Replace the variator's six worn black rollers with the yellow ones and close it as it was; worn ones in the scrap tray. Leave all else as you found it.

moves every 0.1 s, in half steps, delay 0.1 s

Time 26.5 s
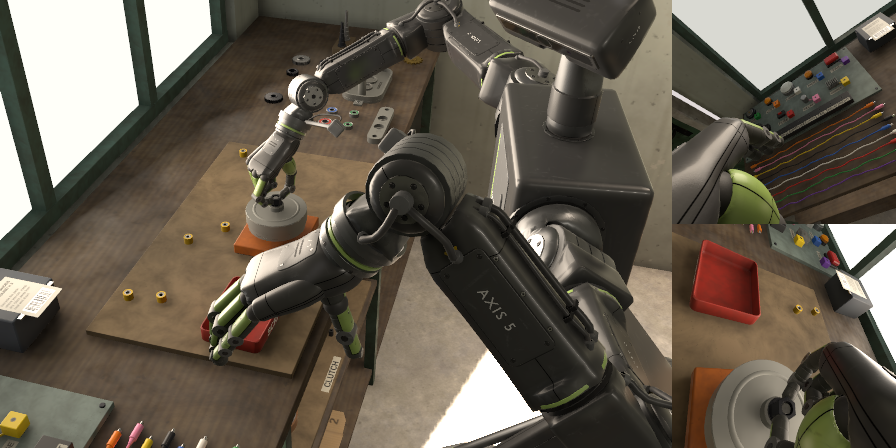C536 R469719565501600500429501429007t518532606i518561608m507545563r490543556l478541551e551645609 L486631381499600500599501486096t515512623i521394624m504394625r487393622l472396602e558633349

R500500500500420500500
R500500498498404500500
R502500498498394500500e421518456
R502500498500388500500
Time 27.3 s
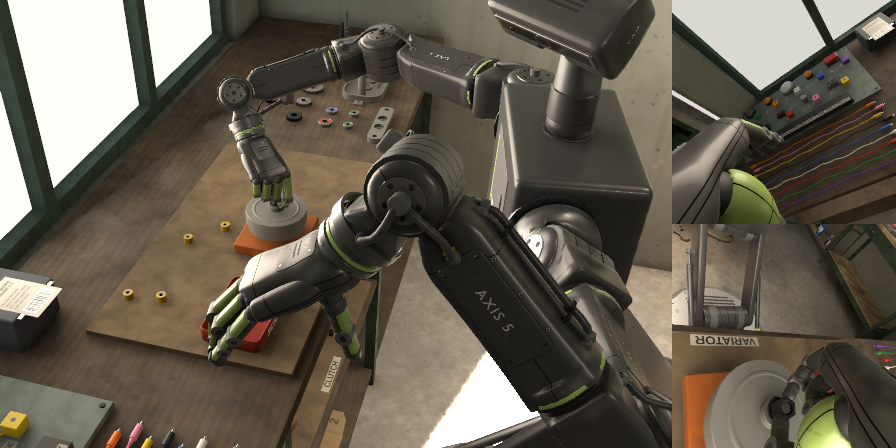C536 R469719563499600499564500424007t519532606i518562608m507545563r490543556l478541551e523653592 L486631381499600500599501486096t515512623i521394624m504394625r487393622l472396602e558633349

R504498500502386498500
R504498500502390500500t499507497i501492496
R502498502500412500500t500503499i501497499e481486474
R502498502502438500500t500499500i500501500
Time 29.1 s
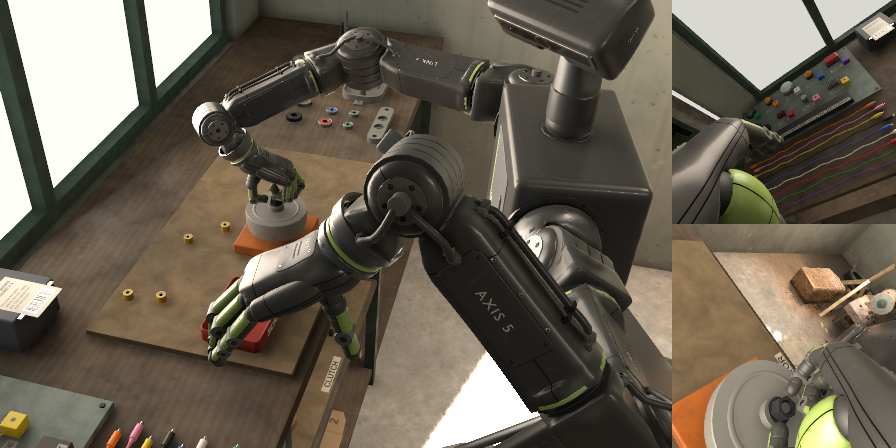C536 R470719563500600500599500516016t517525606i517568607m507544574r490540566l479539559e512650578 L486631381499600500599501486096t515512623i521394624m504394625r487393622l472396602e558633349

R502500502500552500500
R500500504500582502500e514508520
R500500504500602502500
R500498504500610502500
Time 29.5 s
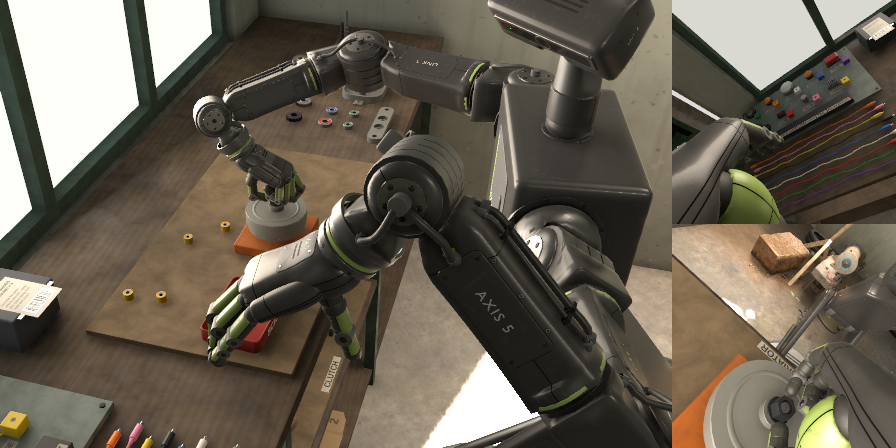C536 R469719563500600501595500468016t517525606i517568607m507544574r490540566l478539559e515652583 L486631381499600500599501486096t515512623i521394624m504394625r487393622l472396602e558633349

R502498504500610502500e551504563
R502498504500612502500
R502498502498612502500e580494572
R504498504498614502500
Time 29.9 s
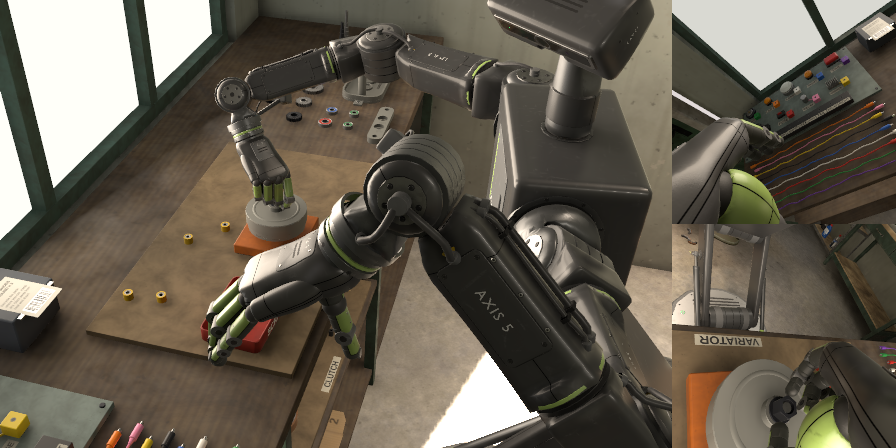C536 R469719564500600501549501413016t517525606i517568607m507544574r490540566l478539559e524653593 L486631381499600500599501486096t515512623i521394624m504394625r487393622l472396602e558634349

R504498504500612502500e589482562
R502498502500606502500
R502496500500598502500
R504496500498580502500
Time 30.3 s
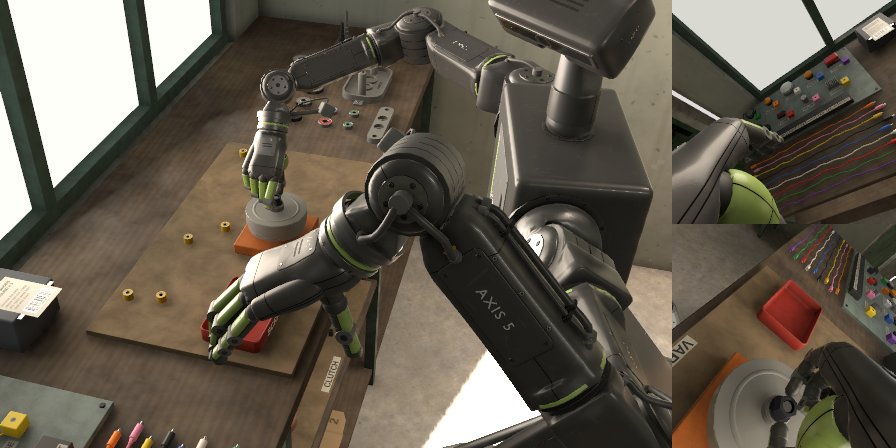C536 R469719565501600501468501405016t517525606i517568607m507544574r490540566l478539559e543649606 L486631381499600500599501486096t515512623i521394624m504394625r487393622l472396602e558633349

R504496500498566502500e536472513
R502500500500560500500
R502498500500558500500
R504500500500556500500e512494504
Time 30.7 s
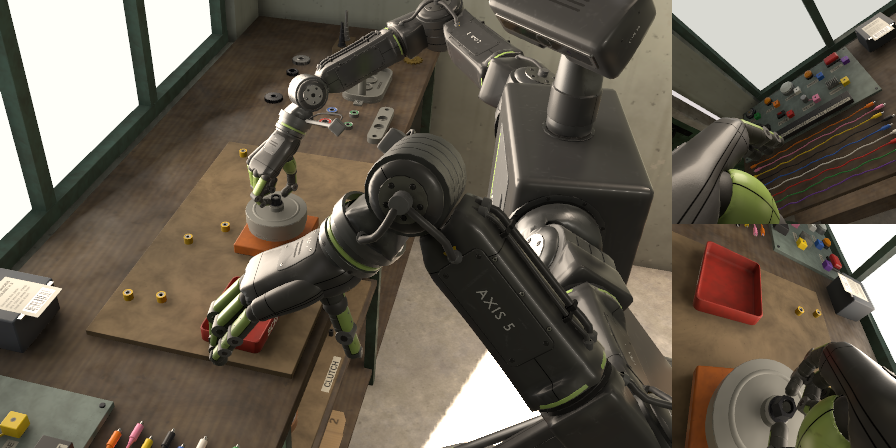C536 R469719565500600500424500435016t517525606i517568607m507544574r490540566l478539559e551644610 L486631381499600500599501486096t515512623i521394624m504394625r487393622l472396602e558633349

R504498500500556500500e514512506
R502498502500556500500e510526506
R500498502502560502500
R500498502502568502500
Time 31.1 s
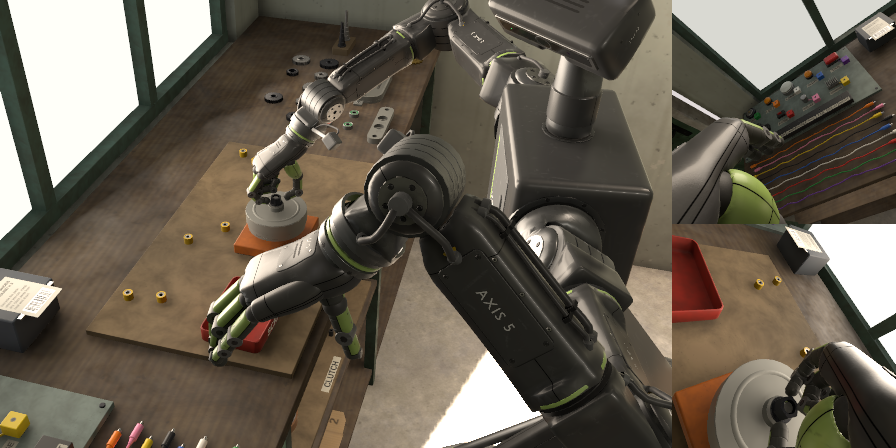C536 R470719564501600500404501472016t517525606i517568607m507544574r490540566l479539559e554646611 L486631381499600500599501486096t515512623i521394624m504394625r487393622l472396602e558633349

R500498500500576502500
R500498500500586500500
R502498500500600500500e431506469
R502498500502610500500
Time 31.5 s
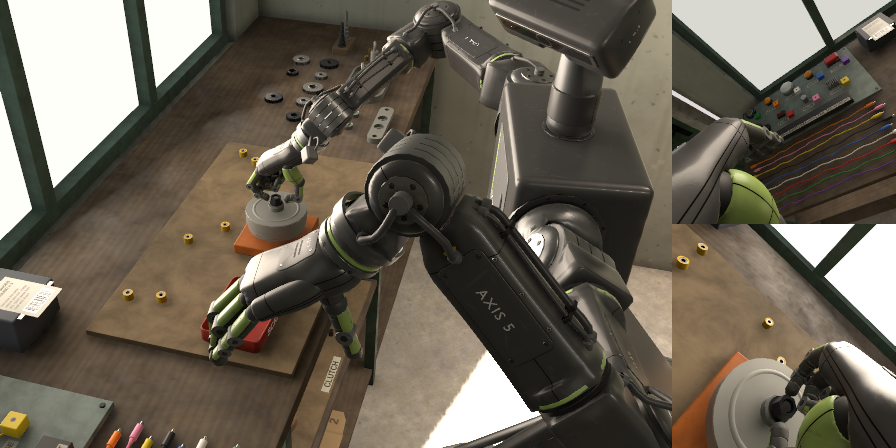C536 R470719565500600500404501528016t517525606i517568607m507544574r490540566l479539559e548649609 L486631381499600500599501486096t515512623i521394624m504394625r487393622l472396602e558633349

R500498500502612500500e407506446
R502498498502614500500
R502500498502614500500e419514436
R502500498500614500500e429512435
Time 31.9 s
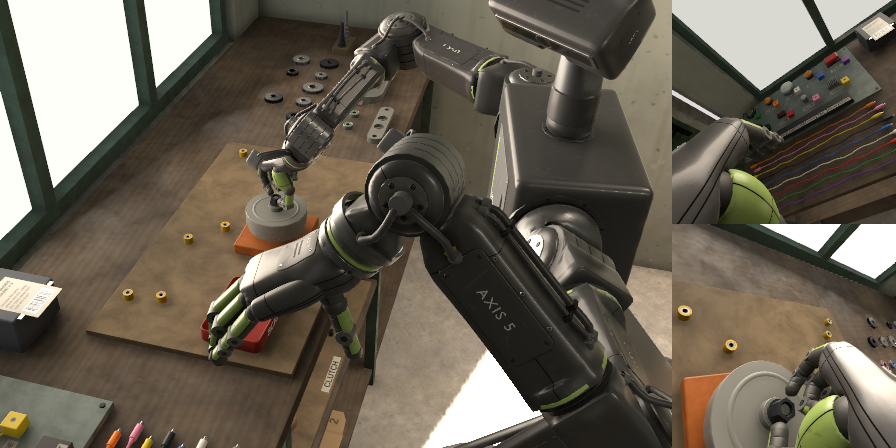C536 R470719564499600500456500590016t517525606i517568607m507544574r490540566l478539559e530650598 L486631381499600500599501486096t515512623i521394624m504394625r487393622l472396602e558633349

R502500498500610498500e439490439
R504500498500596498500t500505500i500496500e451470445 Le498504500
R502496500500572500500e465468459
R502496502500544500500i500496500e481474474
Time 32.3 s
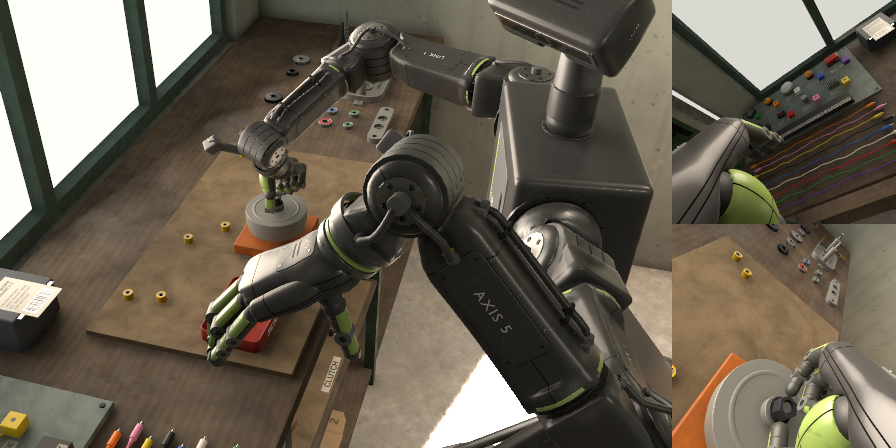C536 R470719563500600500534500594015t517526606i517568607m507544574r490540566l479539559e517649586 L485631381499600500599501486096t515512623i521394624m504394625r487393622l472396602e557634349

R502496502500518500500i500495500
R502500502500504500500t500501500
Rt500499500i500495500
R502500500500494500500i500499499
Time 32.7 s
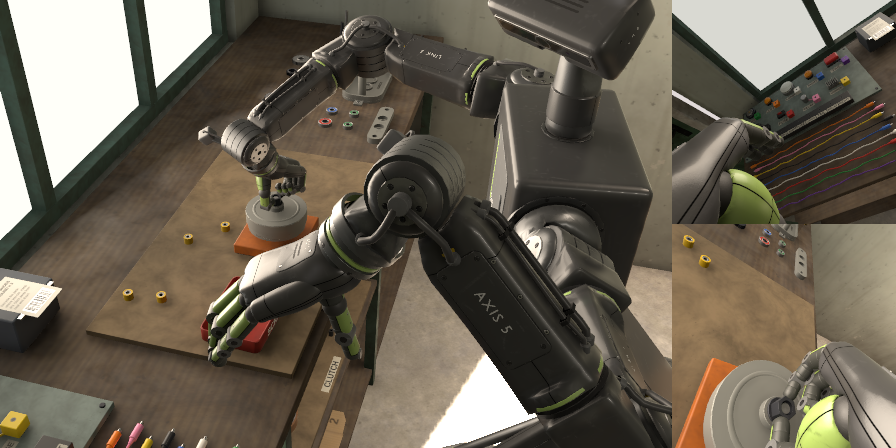C536 R470719563500600500552500585008t517530606i518563608m507544574r490540566l479539559e515645582 L486631381499600500599501486096t515512623i521394624m504394625r487393622l472396602e557634349

R502498500500486500500t501504498i501495497m500500497r500500498l500500498e502490502
R502498502500464500500t501508496i502492495r500500497l501500497
R500498502498430500500i502491496m500500497e521478524
R502498504498406500500t501509497i502490496m500500497r500500497l501501497
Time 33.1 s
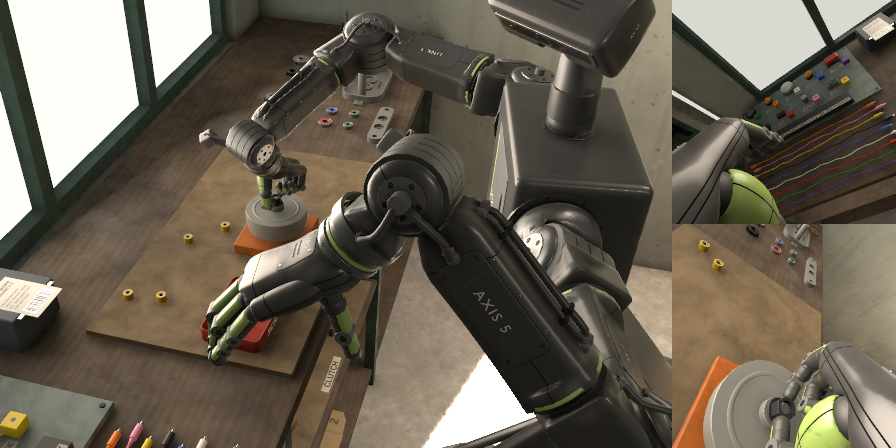C536 R470719564500600500540500592007t518531605i518562607m507544572r490540564l479539558e515644583 L486631381499600500599501486096t515512623i521394624m504394625r487393622l472396602e557634349

R502498504498392500500m500500497r500500497
R500498504500386500500m500500497l500500498
R500500502500386500500i501490495m500500497r500500497l500500498
R500500502498384500500m500500497l500500498
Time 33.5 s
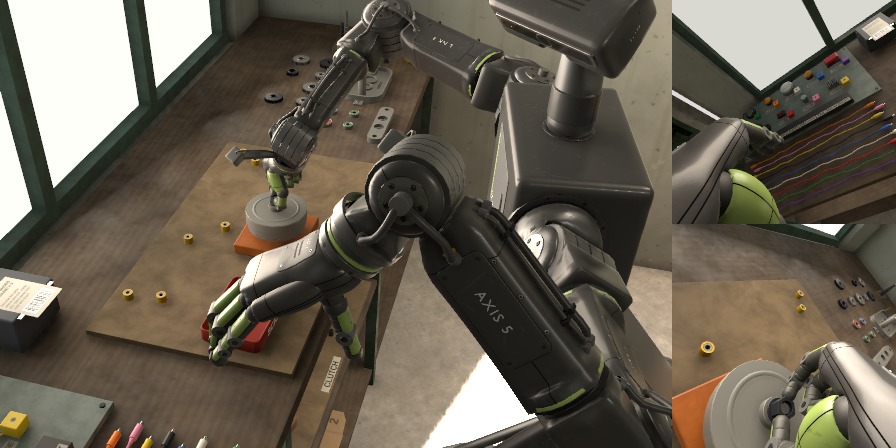C536 R470719564500600500464500593006t518532606i519561608m507544569r490540561l479540555e526640594 L486631381499600500599501486096t515512623i521394624m504394625r487393622l472396602e557634349

R500500502498384500500
R500500502500392500500m500500497r500501498l500501498
R502500500500404500500
R502500500500414500500
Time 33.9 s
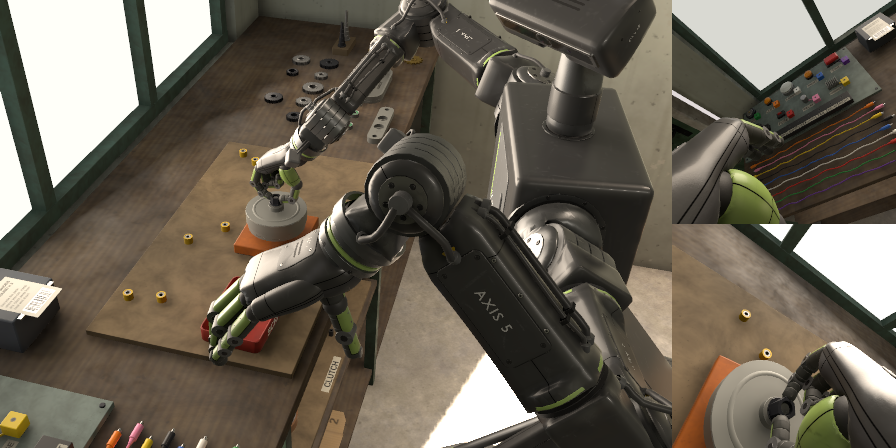C536 R470719565500600500406500535006t518532606i518561608m507544565r490540558l479540553e544641606 L486631381499600500599501486096t515512623i521394624m504394625r487393622l472396602e557634349

R502500500498426500500m500501498r499501499l500501499
R502500500498438500500
R502500500500448498500
R502500500500452498500r500501499
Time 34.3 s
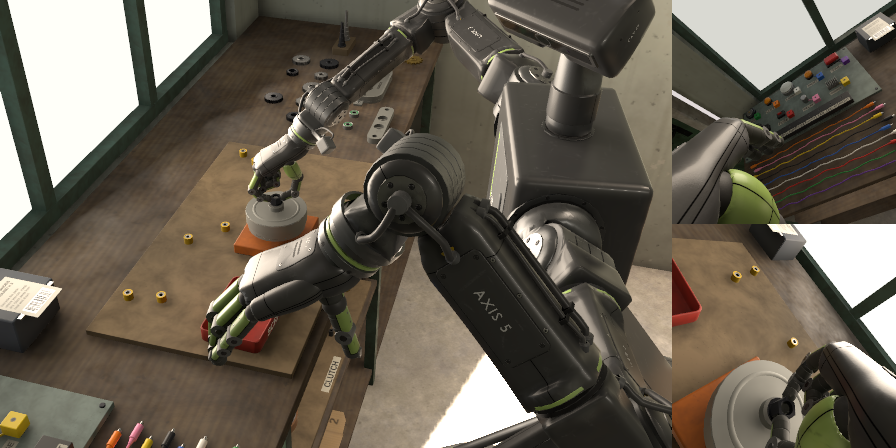C536 R470718565500600500402500478007t518532606i518562608m507545563r490541557l478542551e552640610 L486631381499600500599501486096t515512623i521394624m504394625r487393622l472396602e557634349

R502500500500450500500e498512500
R502500500500448500500e502532504
R502500500500444500500
R502500500500442500500
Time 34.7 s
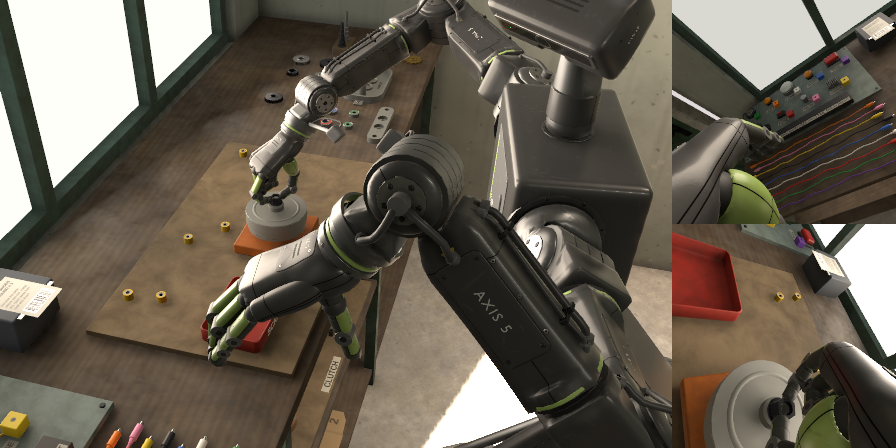C536 R469718565500600500417500444007t518532606i518562608m507545562r490542556l478542551e552642610 L486631381499600500599501486096t515512623i521394624m504394625r487393622l472396602e557634349

R502500500500440500500
R502500500500426500500
R502500500500410500500
R502500500500396500500e423518460
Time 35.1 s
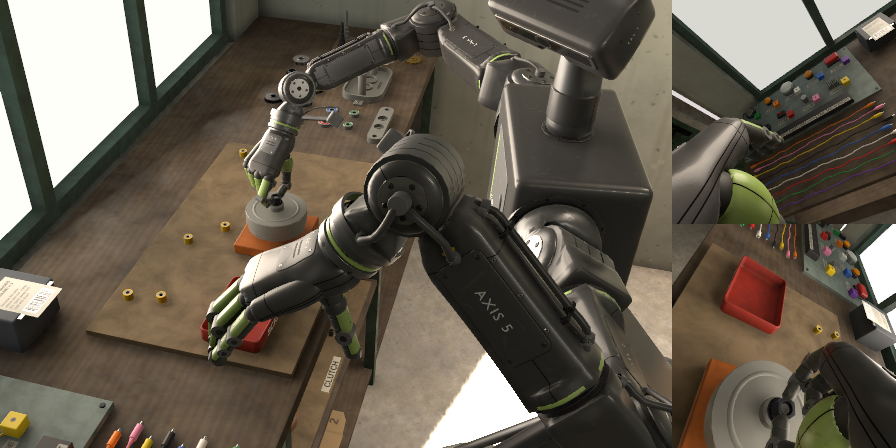C536 R469718564500600500452500412007t518532606i518562608m507545562r490542556l478542551e546648608 L486631381499600500599501486096t515512623i521394624m504394625r487393622l472396602e557634349

R502500500500390500500
R502500500500386500500
R504500500500382500500e412508428
R504500500500384500500
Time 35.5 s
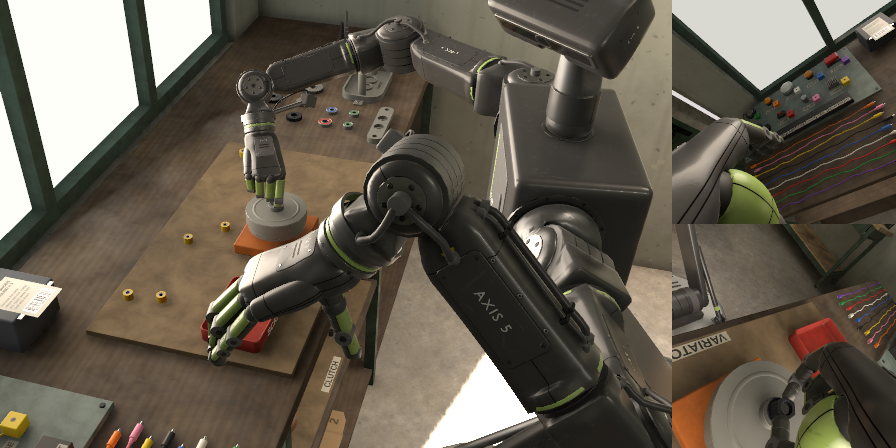C536 R469718564500600500541500409007t518532606i518561608m507545562r490542556l478542551e524652593 L486631381499600500599501486096t515512623i521394624m504394625r487393622l472396602e557634349

R504500500502384498500e430498425
R504500500502386498500
R504500502502388500500t500508496r500501500e465490453
R504500502500406500500t500504498i501495498
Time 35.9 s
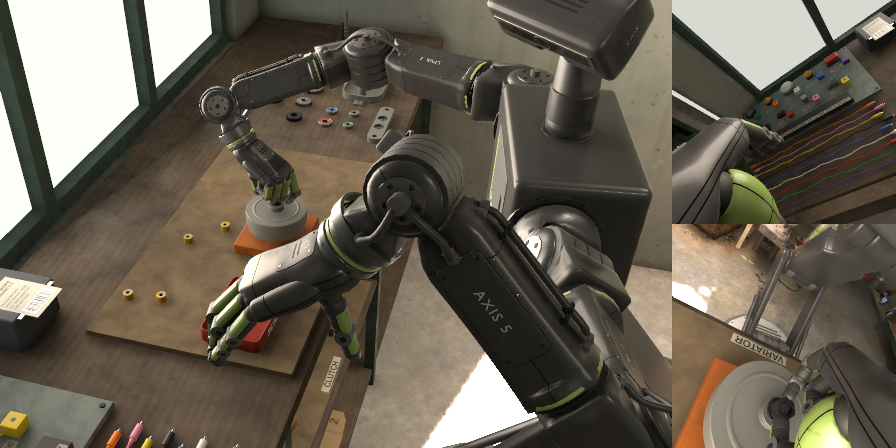C536 R470718563500600499596500471007t518532606i518561608m507545562r490542556l478542551e513651581 L486631381499600500599501486096t515512623i521394624m504394625r487393622l472396602e557634349

R502500502500430500500t499500500i500501500r500499500
R502500502502458500500t500497500i500502500r500499500
Rt499495500i499504500
Rt499493502i499506500m500499503r500499502l500499502
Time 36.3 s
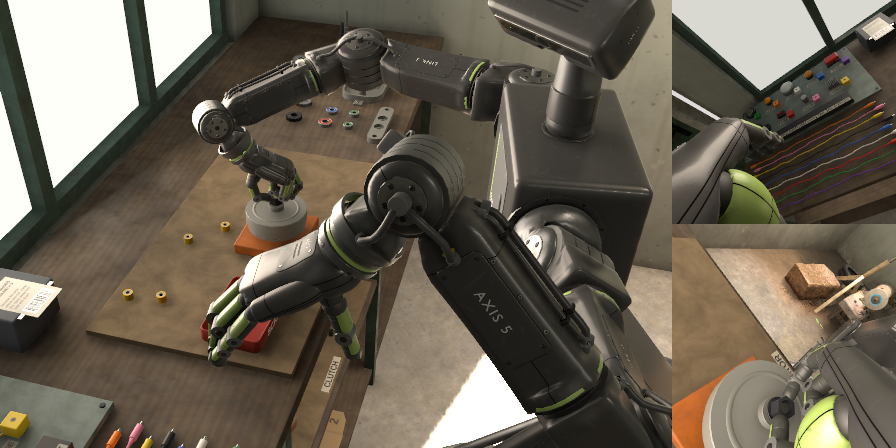C536 R470719563501600500599500514008t518531606i518563608m507545562r490542556l478542551e512650579 L486631381499600500599501486096t515512623i521394624m504394625r487393622l472396602e557634349

Rt499496500m500498507r500499504l500499503
Rm500498508l501498506
Rm500499507r500499506l500499504
R502498502500504502500m500501505l500500503e498492500
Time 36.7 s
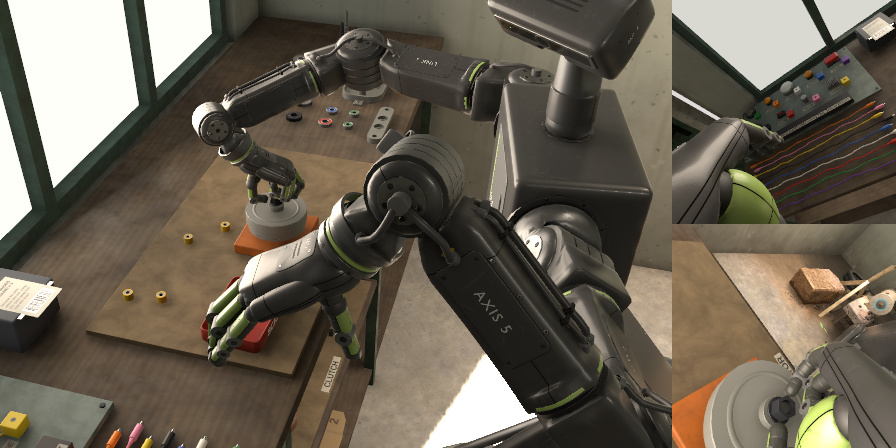C536 R470719563500600500599499516016t517525607i517569608m507543568r490541560l478540554e512650578 L486631381499600500599501486096t515512623i521394624m504394625r487393622l472396602e557634349

R502498502500520502500r500500504l500500502
R500496502500542500500m500501502r500500502
R500500504500572500500r500500502
R500500504500596502500l500500501e521510530
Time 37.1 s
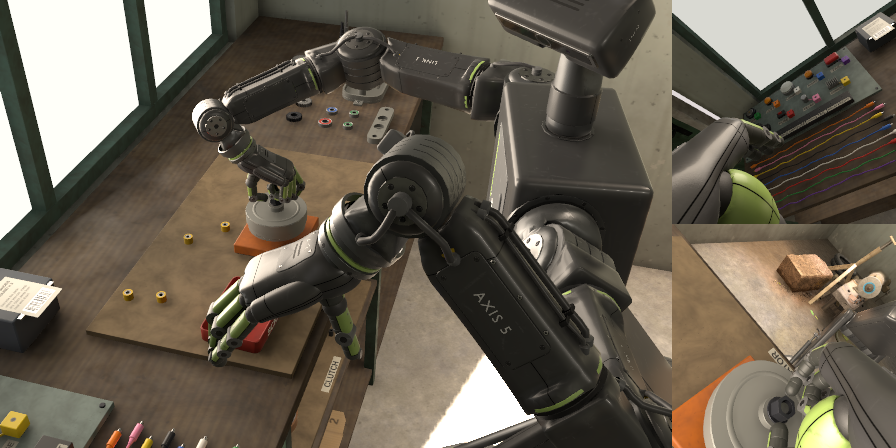C536 R470719563500600501600500500016t517525606i517569608m507544573r490540565l478540558e512650579 L486631381499600500599501486096t515512623i521394624m504394625r487393622l472396602e557634349

R502500504500610502500
R502496504500612502500
R502498504498612502500l501499501e561498569
R502498504498612502500
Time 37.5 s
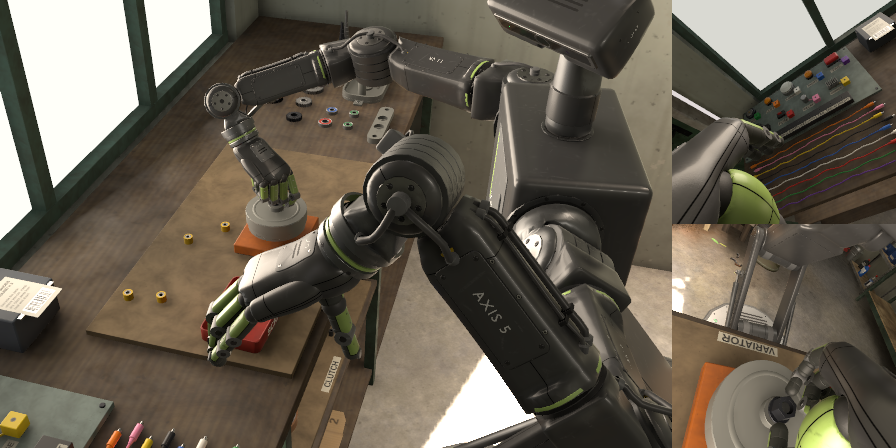C536 R469719563500600501571501429016t517525606i517569608m507544574r490540566l478540559e520652588 L486631381499600500599501486096t515512623i521394624m504394625r487393622l472396602e557634349

R502498502500612502500
R502498502500612502500e587490564
R502498502500610502500
R504496502500604502500e581478540
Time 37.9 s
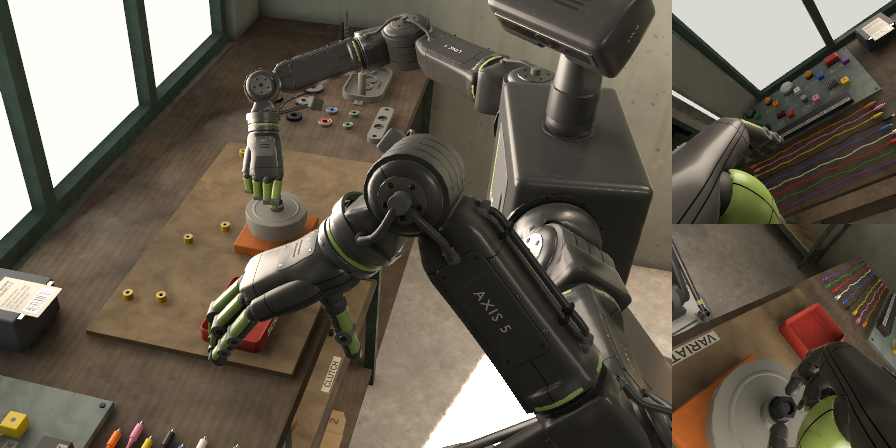C536 R469719564501600501494501400016t517525606i517569608m507544574r490540566l479539559e537650603 L486631381499600500599501486096t515512623i521394624m504394625r487393622l472396602e557634349

R504496500498588504500
R504498500498570502500e540470515
R502498500500562500500
R502498500500560500500
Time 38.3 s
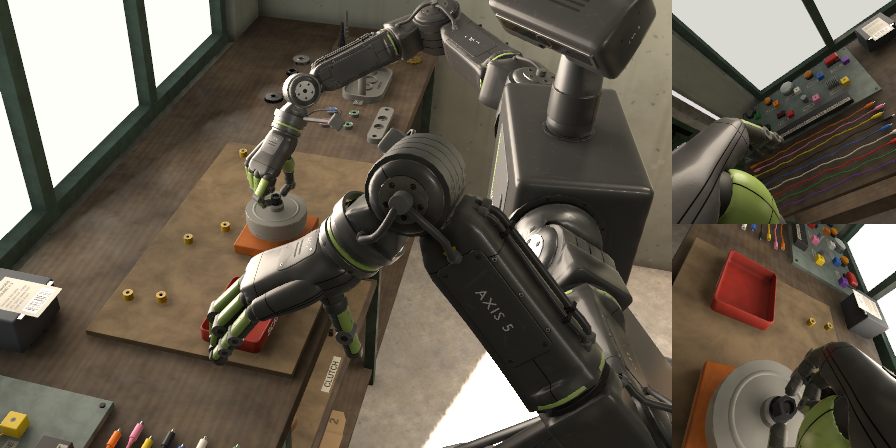C536 R469719565500600500429501429016t517525606i517569608m507544574r490540566l479539559e551643609 L486631381499600500599501486096t515512623i521394624m504394625r487393622l472396602e557634349

R504498500500558500500e516492506
R504498500500556500500e514510506
R502500500500556500500e510526506
R500498502500560502500
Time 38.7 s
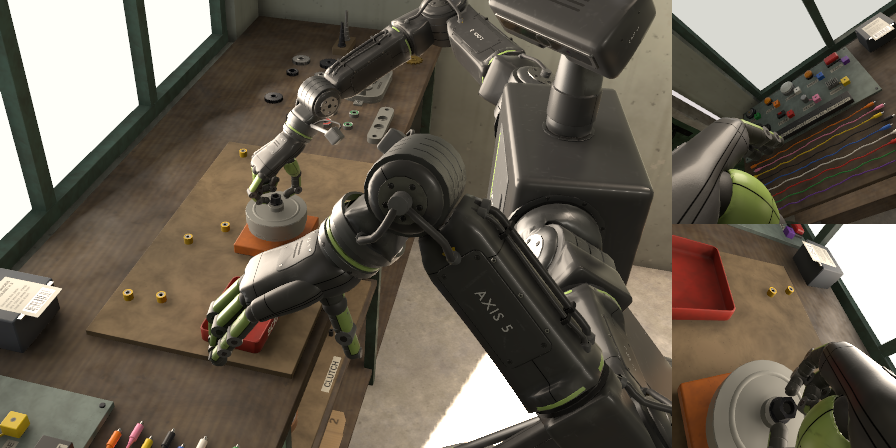C536 R470718565501600500408501460016t517525606i517569608m507544574r490540566l479539559e553643610 L486631381499600500599501486096t515512623i521394624m504394625r487393622l472396602e557634349

R500496504502568502500
R500498502502576502500
R500498500500584500500
R502498498500598500500
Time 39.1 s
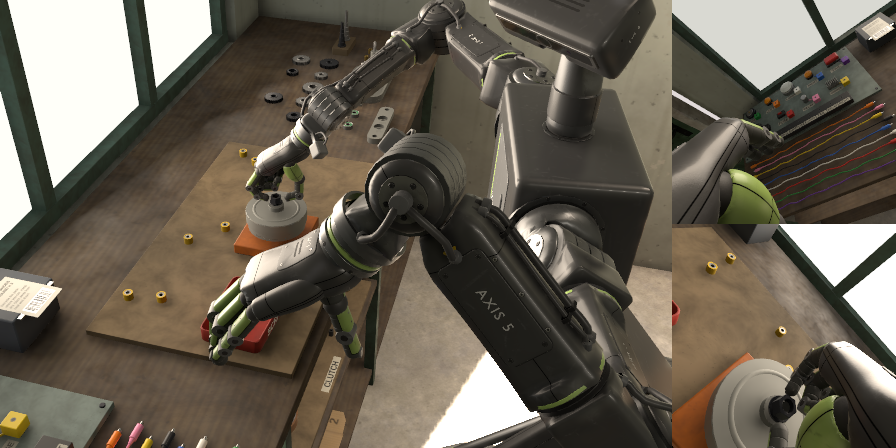C536 R470718565500600500400500509016t517525606i517569608m507544574r490540566l479539559e551647610 L486631381499600500599501486096t515512623i521394624m504394625r487393622l472396602e557634349

R502498498502608500500e413504458
R502498498502612500500
R500500500502614500500e409508442
R502502500502614500500
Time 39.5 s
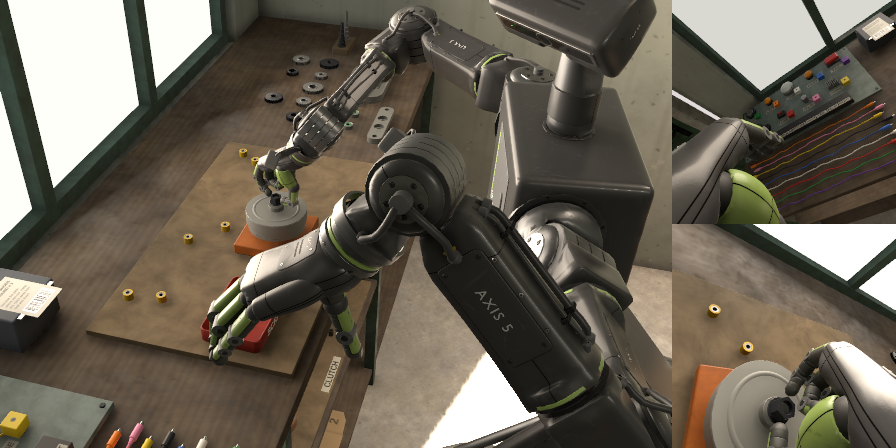C536 R470718564500600500435500576016t517525606i517569608m507544574r490540566l479539559e535649602 L486631381499600500599501486096t515512623i521394624m504394625r487393622l472396602e557634349

R502498498500614500500e431516439
R504500498500612498500e437496439
R504498498500598498500t500505500i501495500e451476443
R502496498500572500500e465472459
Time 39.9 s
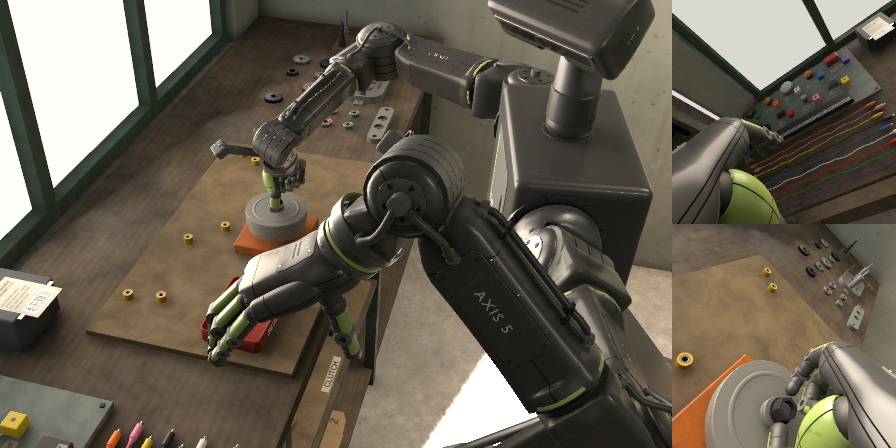C536 R470719564500600500515500599016t517525606i517569608m507544574r490540566l479539559e520651589 L486631381499600500599501486096t515512623i521394624m504394625r487393622l472396602e557634349

R500496500500546500500i500495500e479476472
R502498502500522500500i500495500
Rt500501500i500499500
R502498502t500502500
